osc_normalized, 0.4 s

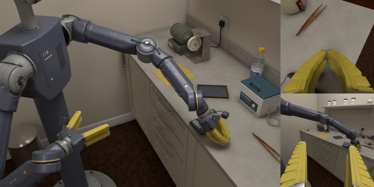R 393 -249 1132, 28 96 -7, 96 -28 -3, 110. L 892 -7 897, 64 -15 -75, -23 -97 0, 0. Camera 824 -947 1854, -26 76 -60, 96 29 -5

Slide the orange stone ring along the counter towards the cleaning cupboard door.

[0.000, 0.000, 0.000, 0.000, 0.000, 0.000, -1.00, -0.059, -0.012, 0.006, 0.001, -0.010, -0.323, 0.99]
